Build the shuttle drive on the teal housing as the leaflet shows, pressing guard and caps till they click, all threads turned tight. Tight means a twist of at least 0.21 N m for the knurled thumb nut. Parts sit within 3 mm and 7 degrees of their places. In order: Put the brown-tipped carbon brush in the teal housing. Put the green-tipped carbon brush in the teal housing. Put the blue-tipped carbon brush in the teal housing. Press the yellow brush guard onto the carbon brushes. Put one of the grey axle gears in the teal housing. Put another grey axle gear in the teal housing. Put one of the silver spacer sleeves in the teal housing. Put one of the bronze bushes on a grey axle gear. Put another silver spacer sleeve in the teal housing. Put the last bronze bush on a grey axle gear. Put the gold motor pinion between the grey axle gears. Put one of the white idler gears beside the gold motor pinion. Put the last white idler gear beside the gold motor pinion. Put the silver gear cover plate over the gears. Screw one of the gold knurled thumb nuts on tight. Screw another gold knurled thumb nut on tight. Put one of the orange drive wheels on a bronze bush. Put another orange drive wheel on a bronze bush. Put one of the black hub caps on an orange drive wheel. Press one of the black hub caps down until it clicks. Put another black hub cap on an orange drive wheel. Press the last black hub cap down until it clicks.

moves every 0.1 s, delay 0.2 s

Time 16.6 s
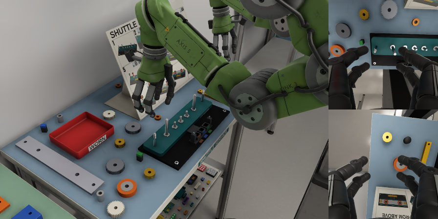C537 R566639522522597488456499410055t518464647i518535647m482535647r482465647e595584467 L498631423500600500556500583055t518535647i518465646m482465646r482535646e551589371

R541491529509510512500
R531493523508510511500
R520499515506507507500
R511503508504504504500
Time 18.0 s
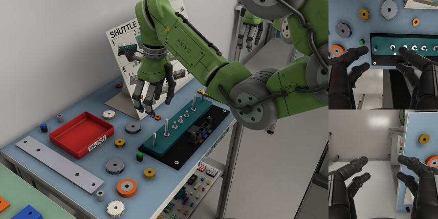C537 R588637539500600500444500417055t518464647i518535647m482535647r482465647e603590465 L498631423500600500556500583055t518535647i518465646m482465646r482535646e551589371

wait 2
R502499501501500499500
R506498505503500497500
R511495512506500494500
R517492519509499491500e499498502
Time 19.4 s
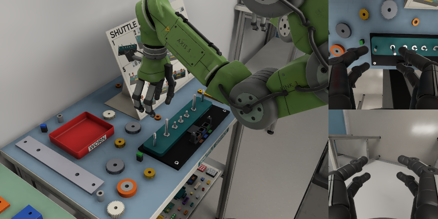C537 R608620566537583542460555427055t518464647i518535647m482535647r482465647e601590468 L498631423500600500556500583055t518535647i518465646m482465646r482535646e551589371

R506403541534491470500
R494397534534490469500
R483399525532488469500e496501504
R474409517528485467500e498500501
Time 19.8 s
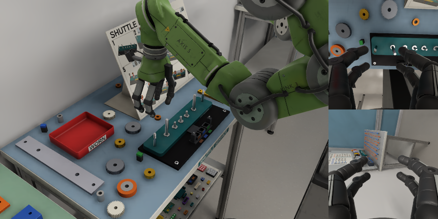C537 R615586587555539574494590457055t518464647i518535647m482535647r482465647e600590472 L498631423500600500556500583055t518535647i518465646m482465646r482535646e551589371

R468427510522484466500
R464449506516483466500
R462469505511483466500
R461485503508484467500
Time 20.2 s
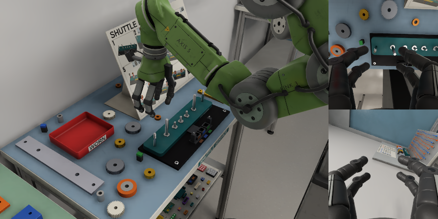C537 R605549595545485588539592496055t518464647i518535647m482535647r482465647e598590474 L498631423500600500556500583055t518535647i518465646m482465646r482535646e551589371

R460495500506484468500
R459501497505484470500
R460508495504484471500
R462512493504485473500
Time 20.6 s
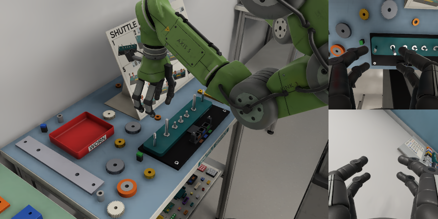C537 R588539597512460591574565518055t518464647i518535647m482535647r482465647e600593471 L498631423500600500556500583055t518535647i518465646m482465646r482535646e551589371

R465516491503486476500
R468517489502487478500
R473518489502488481500
R477517489501490484500
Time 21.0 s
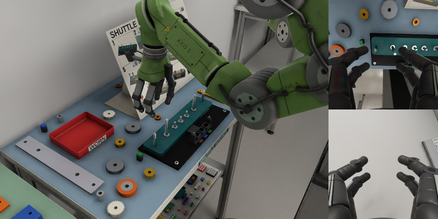C537 R571544595478457588587533537055t518464647i518535647m482535647r482465647e601595469 L498631423500600500556500583055t518535647i518465646m482465646r482535646e551589371

R482515490501492487500
R486513492501493489500
R491509494501495492500
R495504496500497496500
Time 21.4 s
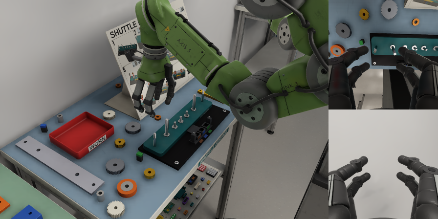C537 R560551591458463583586512549055t518464647i518535647m482535647r482465647e602595466 L498631423500600500556500583055t518535647i518465646m482465646r482535646e551589371

hold
R500500498500499500500
hold
hold
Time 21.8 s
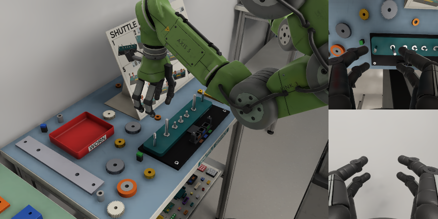C537 R557554589451466580584505553055t518464647i518535647m482535647r482465647e602596466 L498631423500600500556500583055t518535647i518465646m482465646r482535646e551589371

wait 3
R497500497501499498500
R492503495501497495500
R485506492501494491500
R480511488502492488500
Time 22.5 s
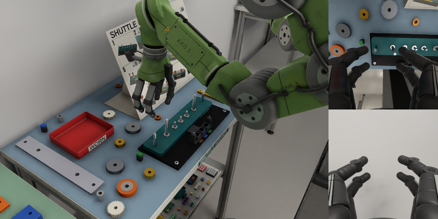C537 R557554589450466580584504554055t518464647i518535647m482535647r482465647e602596466 L498631423500600500556500583055t518535647i518465646m482465646r482535646e551589371

R475516484502489484500
R471522481502487480500
R470529479501485477500
R471538475501484473500
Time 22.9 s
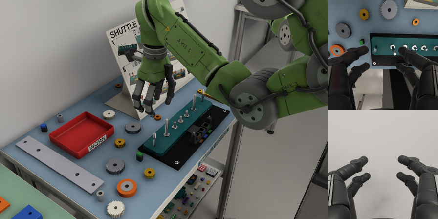C537 R548559584437473573577490563055t518464647i518535647m482535647r482465647e602596466 L498631423500600500556500583055t518535647i518465646m482465646r482535646e551589371

R475546472500483471500
R481554469499482468500
R490560468498481466500
R500565467496481464500
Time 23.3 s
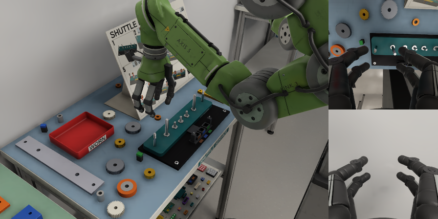C537 R536574574418498557554464576055t518464647i518535647m482535647r482465647e602595465 L498631423500600500556500583055t518535647i518465646m482465646r482535646e551589371

R511566467495482463500
R523565467495483462500
R534562468494484462500
R543556471493485463500
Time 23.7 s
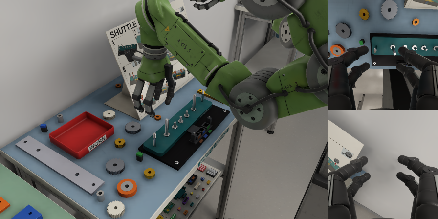C537 R535601561416541536512450586055t518464647i518535647m482535647r482465647e602593465 L498631423500600500556500583055t518535647i518465646m482465646r482535646e551589371

R550548473493487463500
R554539476493488465500
R554530480494490467500
R553522483494491470500
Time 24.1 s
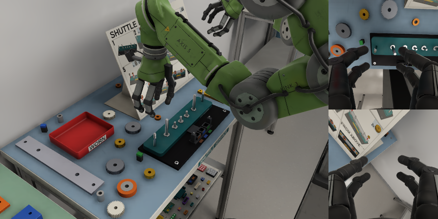C537 R552626549442580516471461587055t518464647i518535647m482535647r482465647e603591465 L498631423500600500556500583055t518535647i518465646m482465646r482535646e551589371

R549514485495492473500
R544508488495494477500
R536504491496496481500
R528502494497497486500
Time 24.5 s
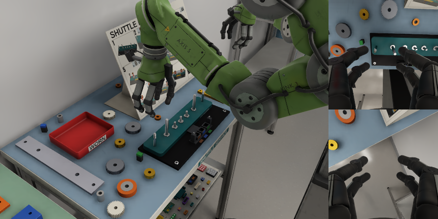C537 R574636542478597505448484584055t518464647i518535647m482535647r482465647e603589465 L498631423500600500556500583055t518535647i518465646m482465646r482535646e551589371

R518501496498498491500
R509500497499499495500
hold
R501499499
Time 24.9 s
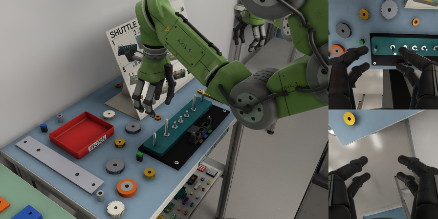C537 R587638540498600500442499581055t518464647i518535647m482535647r482465647e603588465 L498631423500600500556500583055t518535647i518465646m482465646r482535646e551589371

hold
hold
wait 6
B502500500
B510498500
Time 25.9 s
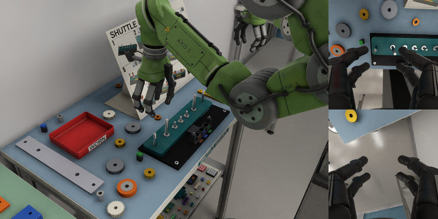C537 R587638539500600500442500581055t518464647i518535647m482535647r482465647e602587465 L498631423500600500556500583055t518535647i518465646m482465646r482535646e551589371

B523496499
B534494499
B539493499
B536493499
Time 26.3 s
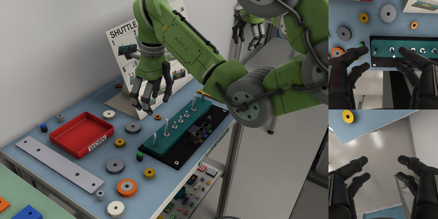C537 R585637542499600501442499581055t518464647i518535647m482535647r482465647e600587468 L496630426499600501556500583055t518535647i518465646m482465646r482535646e548589374

B525495499
hold
hold
hold
